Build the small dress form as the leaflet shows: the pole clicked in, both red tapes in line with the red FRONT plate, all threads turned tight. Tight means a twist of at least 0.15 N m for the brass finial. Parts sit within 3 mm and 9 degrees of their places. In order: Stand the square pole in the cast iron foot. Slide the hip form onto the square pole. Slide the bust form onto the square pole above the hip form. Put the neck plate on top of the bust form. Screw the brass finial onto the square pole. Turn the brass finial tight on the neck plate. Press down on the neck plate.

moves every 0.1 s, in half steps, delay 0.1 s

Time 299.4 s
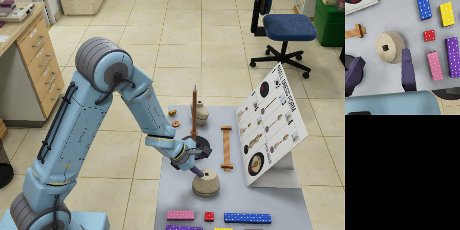C542 R517712411561579491485500401072e460597397

hold
R517528506499492501500
R533556513499484501500
R533564513500484500500
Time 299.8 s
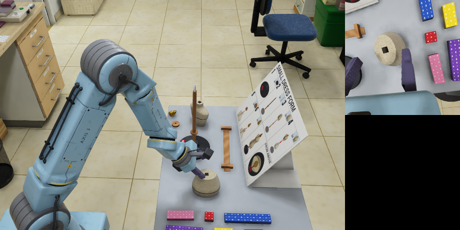C542 R521718413561579494491499400072e466602398

R521556511501488499500
R510546507
R505534506
R500518503
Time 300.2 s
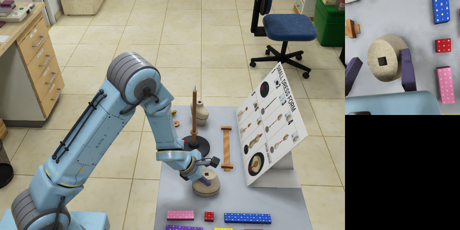C542 R524729414562579497496500400072e475610400

hold
hold
hold
R500500500500498500460
R500500500500498500460
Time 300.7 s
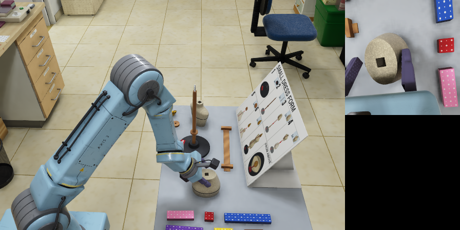C542 R524729414562579498497500400070e476611400

R500500500500500500460
R500500500500500500460
R500500500500500500490
R500500500500500500490
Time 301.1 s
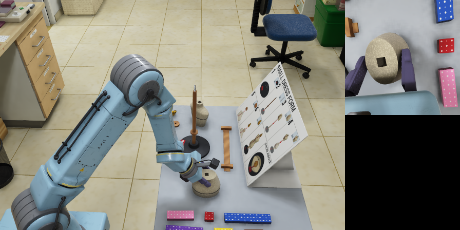C542 R524729414562579498497500400057e476611400

R500482503500494500490
R497450506500484500500
R492422512500472500500
R489408526501462501500
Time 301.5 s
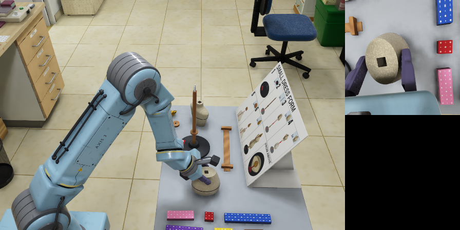C542 R523722415562579503505500400056e470603395

R484406536501456501500
R481408545500456500500
R481410550500460500500e439454458
R482412554500462500500e445462464
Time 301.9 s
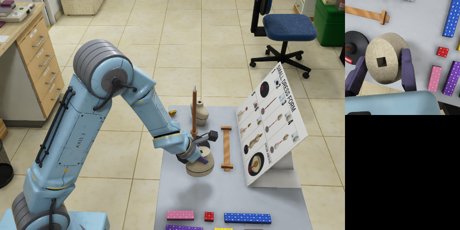C542 R520702424557579523537500407056e456590385

R485412555500462500500
R485410560500462500500
R486414559501462501500
R490414560501462501500
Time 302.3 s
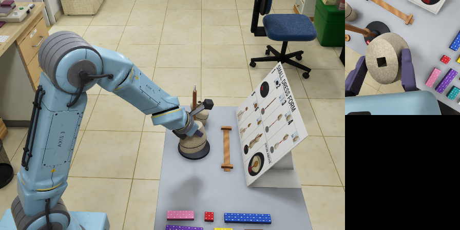C542 R516682436548579538562500422056e444584382

R492414559500462500500
R490414560501462499500
R488414560501460499500
R486416559501458501500
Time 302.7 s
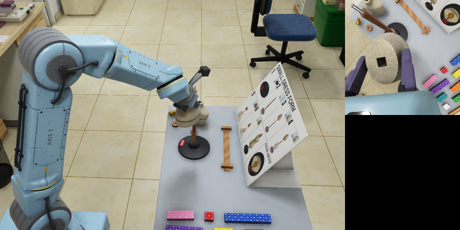C542 R514663449535579550582500443056e439583381

R482424557501458501500
R481442545500464500500
R485462530500476500500
R494484514500490500500
